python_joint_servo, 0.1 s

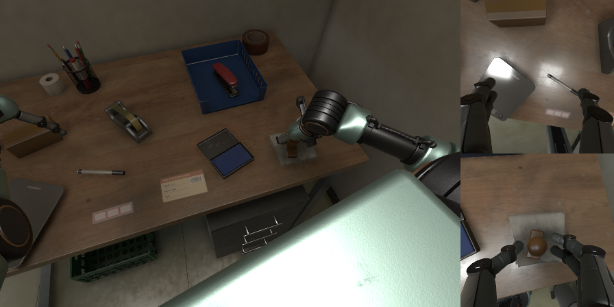R joints -19 58 130 32 -83 139, 405 -406 68, 35 -21 -91, -28 -95 11, 43, tips 0 -31 145, 12 29 146, -12 29 146. L joints 56 0 58 0 -114 90, 656 237 160, 0 0 -100, 0 -100 0, 126, tips 0 75 145, 12 -74 147, -12 -74 147. Torso joints 779. Camera 116 -34 647, 48 -26 -84, -47 -88 0
right.servo_j([-0.335, 1.015, 2.274, 0.553, -1.455, 2.427])
right.gripper.move(0.043)
right.move_thumb(0.000, -0.031, 0.145)
right.move_index(0.012, 0.029, 0.146)
right.move_middle(-0.012, 0.029, 0.146)
left.servo_j([0.983, 0.000, 1.007, -0.001, -1.989, 1.571])
left.gripper.move(0.126)
left.move_thumb(0.000, 0.075, 0.145)
left.move_index(0.012, -0.074, 0.147)
left.move_middle(-0.012, -0.074, 0.147)
torso.move(0.779)

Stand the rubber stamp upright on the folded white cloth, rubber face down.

right.gripper.move(0.050)
right.move_thumb(0.000, -0.033, 0.145)
right.move_index(0.012, 0.033, 0.146)
right.move_middle(-0.012, 0.033, 0.146)
